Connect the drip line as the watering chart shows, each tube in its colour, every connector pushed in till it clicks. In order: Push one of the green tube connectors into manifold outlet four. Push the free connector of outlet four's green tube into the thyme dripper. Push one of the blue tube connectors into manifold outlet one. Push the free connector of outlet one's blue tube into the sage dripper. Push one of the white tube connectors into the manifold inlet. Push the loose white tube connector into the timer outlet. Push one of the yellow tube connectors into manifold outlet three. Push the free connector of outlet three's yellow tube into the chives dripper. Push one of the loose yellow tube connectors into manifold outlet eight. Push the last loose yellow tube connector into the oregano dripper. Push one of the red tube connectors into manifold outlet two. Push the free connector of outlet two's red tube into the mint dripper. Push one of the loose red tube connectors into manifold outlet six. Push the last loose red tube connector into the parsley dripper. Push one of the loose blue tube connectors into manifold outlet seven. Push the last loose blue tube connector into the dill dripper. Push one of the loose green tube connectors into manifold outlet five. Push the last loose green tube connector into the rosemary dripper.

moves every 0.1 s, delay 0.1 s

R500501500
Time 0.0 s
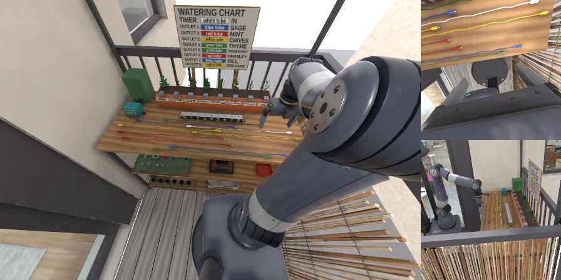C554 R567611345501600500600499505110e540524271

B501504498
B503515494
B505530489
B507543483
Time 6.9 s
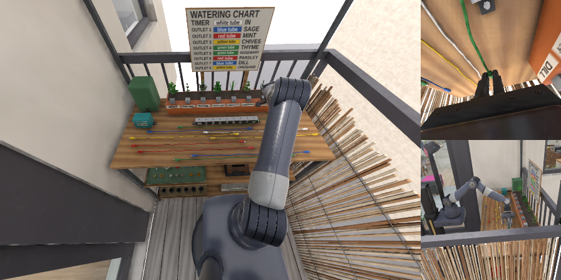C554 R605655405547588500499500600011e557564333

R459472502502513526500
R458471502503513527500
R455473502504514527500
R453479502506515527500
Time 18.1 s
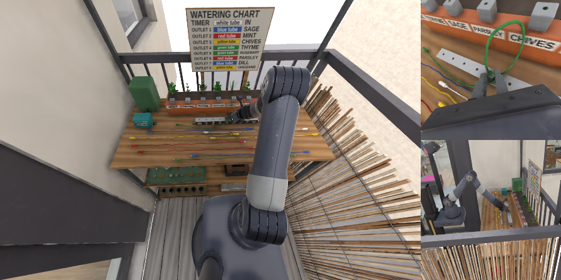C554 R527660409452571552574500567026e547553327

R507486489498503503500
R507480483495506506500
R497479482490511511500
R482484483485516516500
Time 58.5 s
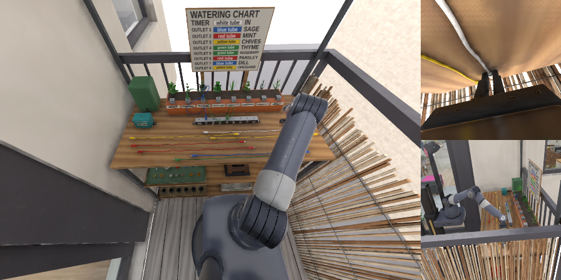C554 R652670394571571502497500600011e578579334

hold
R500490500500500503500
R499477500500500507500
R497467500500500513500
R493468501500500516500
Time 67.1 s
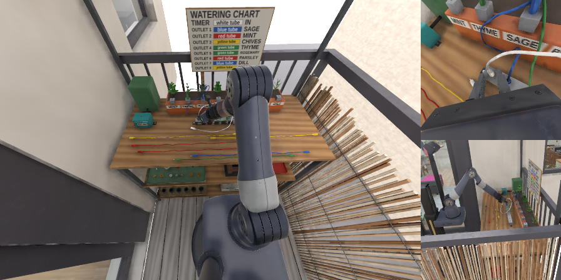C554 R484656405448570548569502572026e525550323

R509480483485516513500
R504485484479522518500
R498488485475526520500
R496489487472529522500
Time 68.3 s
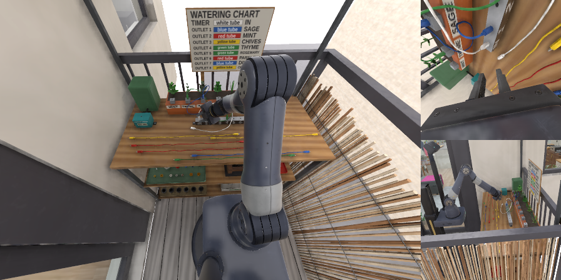C554 R483646391438572532535562430026e528544317

R495517502467530516500
R496519502467530515500
R496523501471526512500
R497525500477521509500
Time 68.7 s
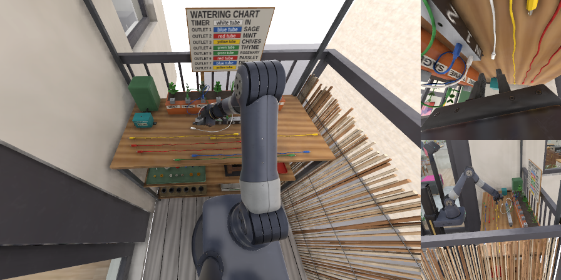C554 R480655392434571524482517403026e527550324

R498522499485514506500
R499517499491508504500
R500509499
hold
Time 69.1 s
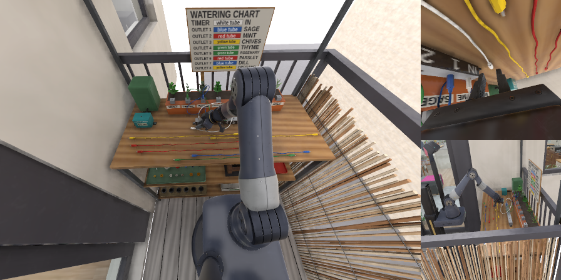C554 R480662392433571522468500405026e527555329

hold
hold
hold
R494506502500500500492
R487511505
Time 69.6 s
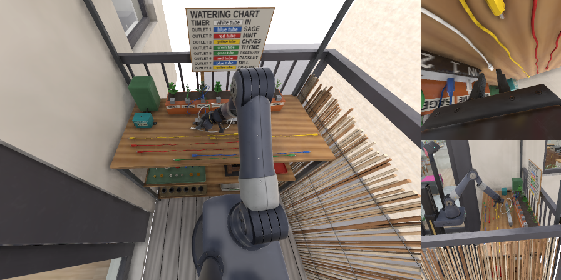C554 R478664393433571522468500405018e526555329

R483516506500499500500
R483518505
R489516504500499500500
R496511501
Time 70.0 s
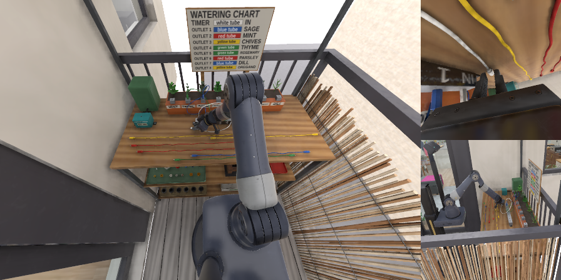C554 R472670395433571521469500405018e522561333

hold
hold
hold
R500503500500500500482
hold
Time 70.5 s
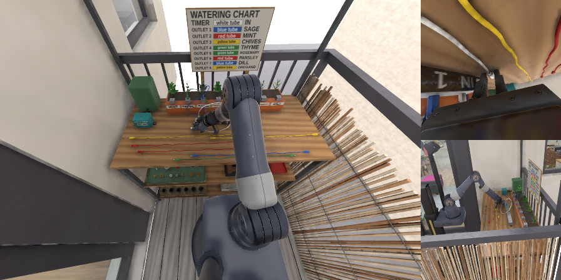C554 R472671395432570522470500405018e522562334

R500503498
hold
hold
hold
R500490498498500496500
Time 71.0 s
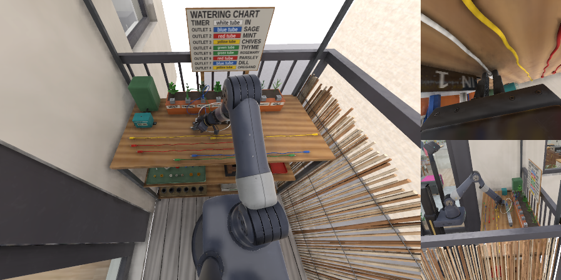C554 R472671396432570522469501405012e522562334

R499477498497500492500
R494467500496500488500
R492467501495499486500
R494478501497500490500
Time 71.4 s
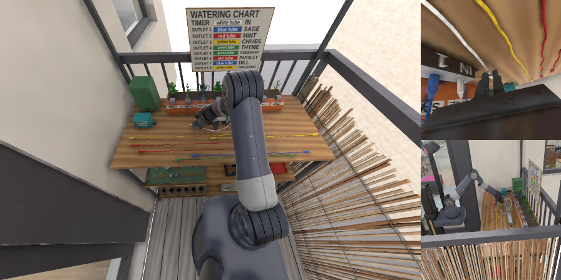C554 R471660395442580518470500405012e519554326

hold
hold
R501501500500500500500
hold
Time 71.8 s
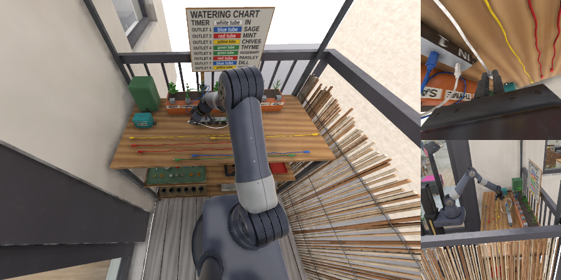C554 R470657395448584517469500405012e518553325

hold
hold
hold
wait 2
R497499500499496498500
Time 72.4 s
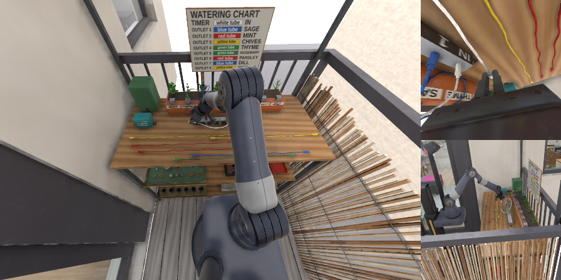C554 R470657395448584516470500405012e518553325

R494496500499492495500
R489493500498486491500
R485491500498481487500
R483490501498478484500
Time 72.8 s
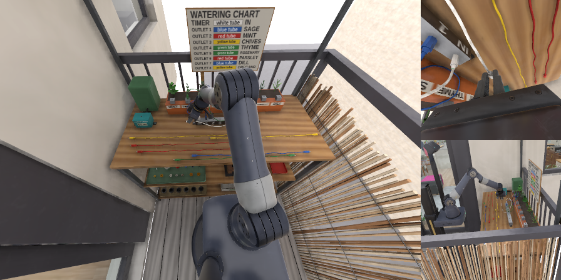C554 R465653396460591503493500400012e514556326

R482489501500477483500
R481489502501476483500
R482489502503476483500
R482489501504476484500
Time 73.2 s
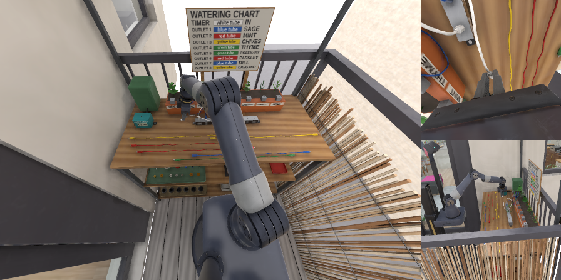C554 R457648397485599496528500404012e504563328

R482489501506476484500
R482489501507476485500
R482489501509476485500
R482489502510476486500
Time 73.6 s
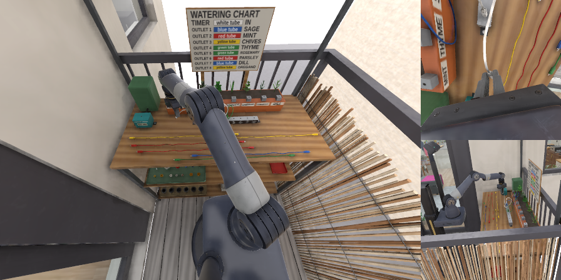C554 R450643397506600504556500417012e493569327

R481489502511475487500
R478491503512476489500
R472493503513475490500
R465495505513474492500
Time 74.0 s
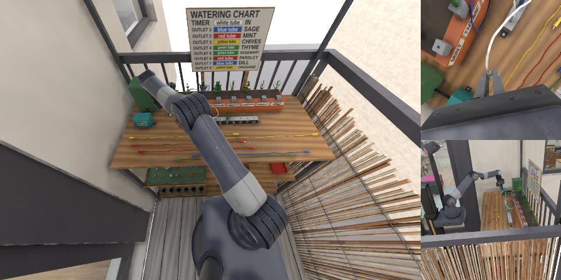C554 R440639399518595526583500444012e484571321

R459497506512474494500
R455499507512474496500
R454500507513474497500
R454499508514473499500
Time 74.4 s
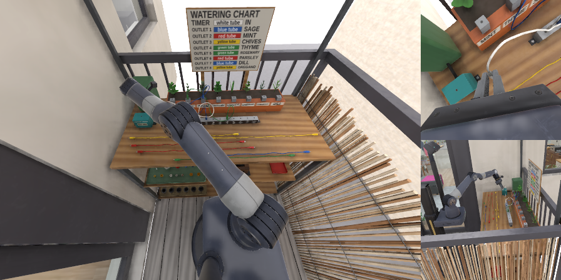C554 R421638402511587548598499479012e476576317

R454500508513473500500
R455502507513474501500
R456506507512474502500
R462512506510477503500
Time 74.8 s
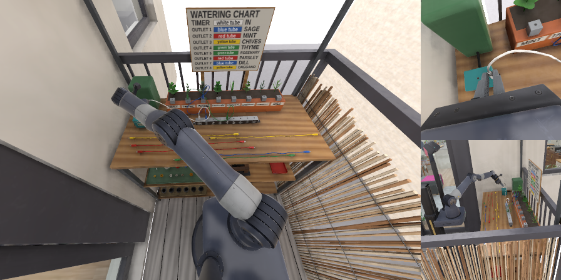C554 R401639405488576564598499519012e472581315

R470516505508481503500
R483515502504488502500
R493511501502495502500
hold
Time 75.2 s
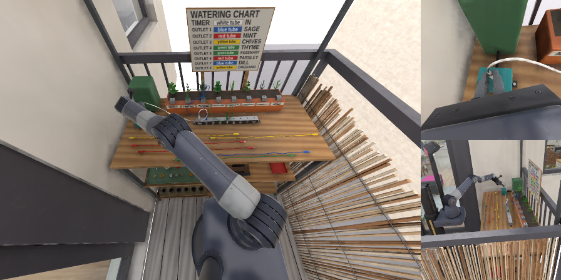C554 R392645407474571566593499537012e471585316

hold
R501500500
hold
R501500499500499500500
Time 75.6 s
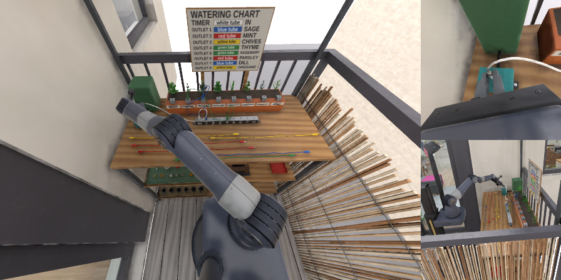C554 R392645407474571566593500537012e471585316

R501500499
hold
R501501500
hold
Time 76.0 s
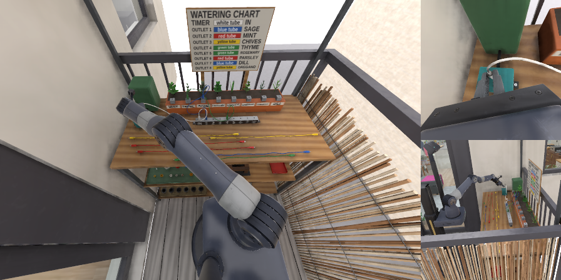C554 R392645407473571566592500538012e471585316

hold
R502503499
R503507498
R503508499
R501506499
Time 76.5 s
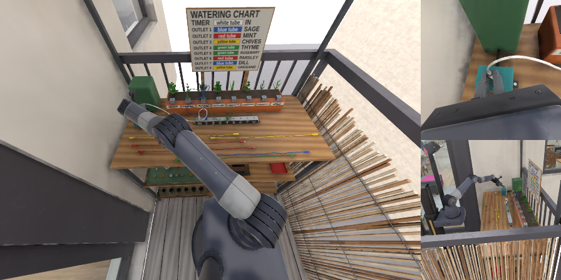C554 R392647406473570566592500538012e471584316

R501506500
R501506499
R501508500
R501510500
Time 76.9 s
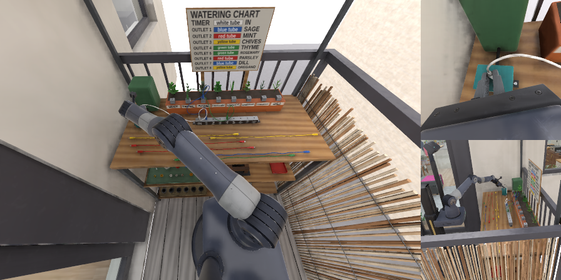C554 R392649406473570566592500538012e471585316

R501512500
R501513500
R501513500
hold
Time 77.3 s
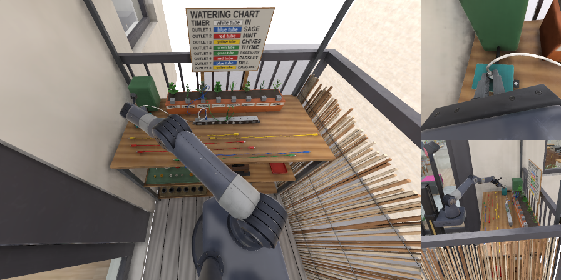C554 R392650407473569566592500538012e470586316

R501507500
R502502499
R502500499
hold
hold
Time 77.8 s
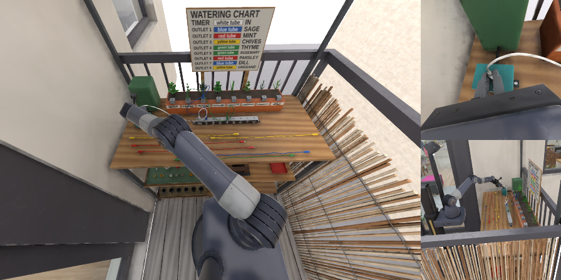C554 R392650406473570566592500538012e471585316

R501500499499501500515
R501500499499501500508
hold
hold
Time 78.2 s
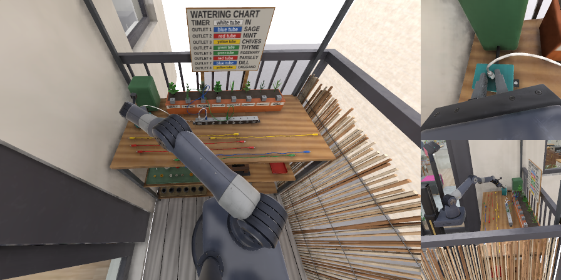C554 R392650406473571565593500538020e471586316

R502499499500500500506
R503496496500500499500
R506491491500499498500
R511484484500499496500
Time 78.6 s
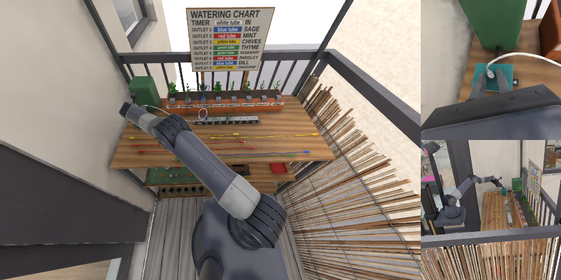C554 R393649405474571565593499538026e471582315

R520481479500498493500
R535484480500496486500
R549491483499495481500
R559497486497494477500
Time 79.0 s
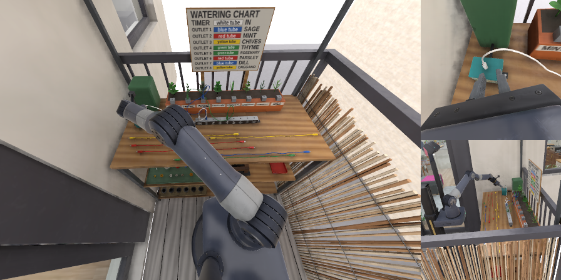C554 R405642397482574565589485542026e477566310

R564500488496493475500
R566501489494493474500
R568501489493492474500
R568501488491491475500
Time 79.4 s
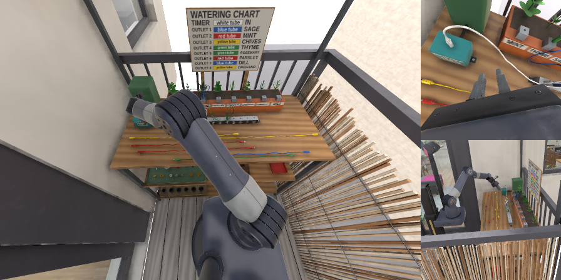C554 R435641391507581558571456555026e486555307

R568502489490492476500
R567503490489492476500
R567505491487491476500
R567509493485490477500
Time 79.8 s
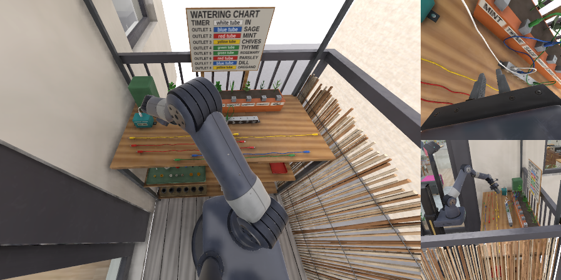C554 R460642387526584548549445568026e494549307

R567512495484490478500
R566515496482490479500
R566516497481490479500
R566516497480490480500
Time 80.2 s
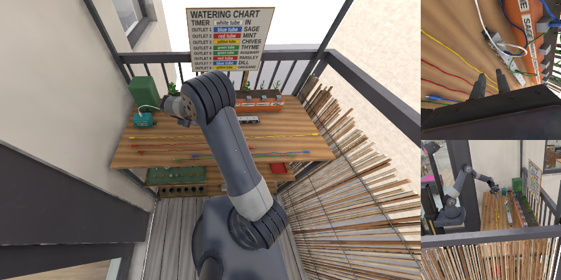C554 R488647385547582533520454587026e501549313

R564515497479491482500
R564517497478491484500
R560519497479492486500
R552521496482494489500
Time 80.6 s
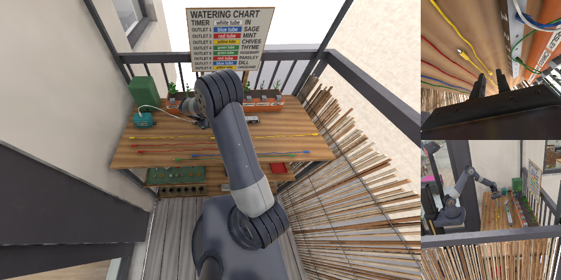C554 R519655384565575514496485599026e507553321

R541521496487496493500
R528518497492497496500
R516513498496499498500
R506507499499500499500
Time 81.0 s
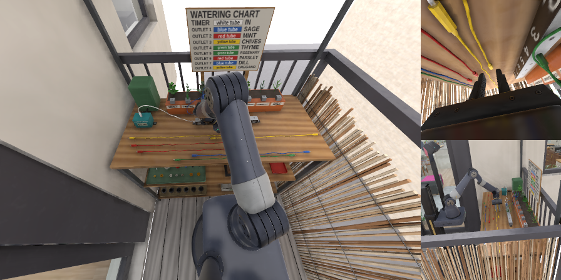C554 R531662383570571506491500600026e511558327

hold
hold
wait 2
R507505500500500500492
R514510501
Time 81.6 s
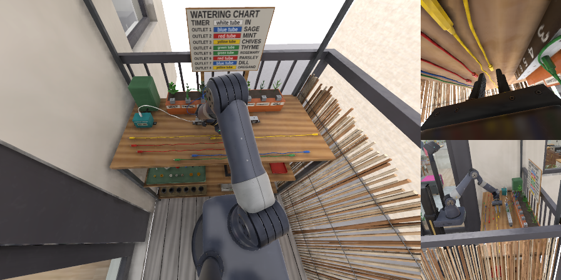C554 R533663383570571506491500600025e511559328

R518515501
R517517501
R512515501500501500500
R505510500
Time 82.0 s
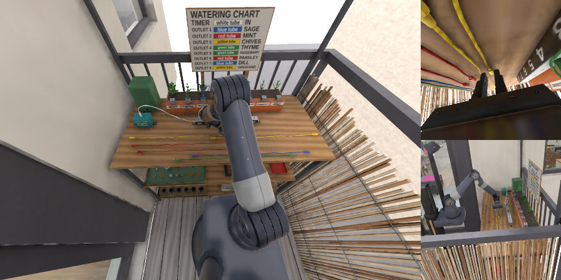C554 R539669383571571505492500600018e514562332

R500505499500500500500
R500502499
hold
R500502499500500500482
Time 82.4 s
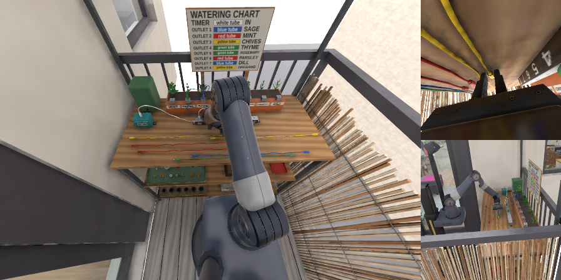C554 R540670383571570506492500600018e514563332

hold
hold
hold
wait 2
R501489500499500504500
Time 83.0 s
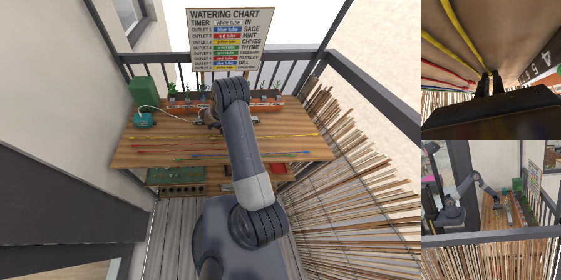C554 R539670383571570506492500600011e514563332

R500476500499500508500
R497467503499500513500
R495467506499500515500
R496479505499500511500
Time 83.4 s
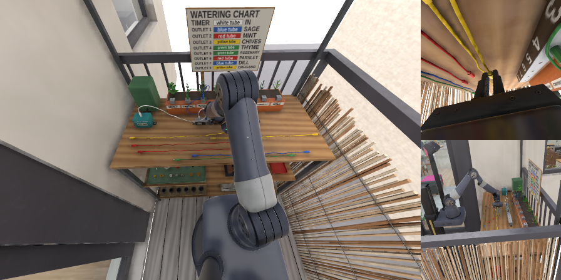C554 R539660384560580505492500600011e520552324

hold
hold
hold
hold
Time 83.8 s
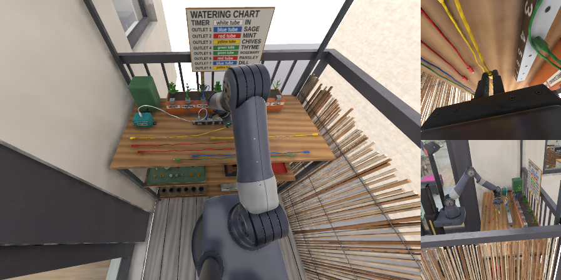C554 R538656385555584504492501600011e521550323

hold
hold
R501501499
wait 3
R499498501500502504500
R497494503500504510500
R495488505500507517500
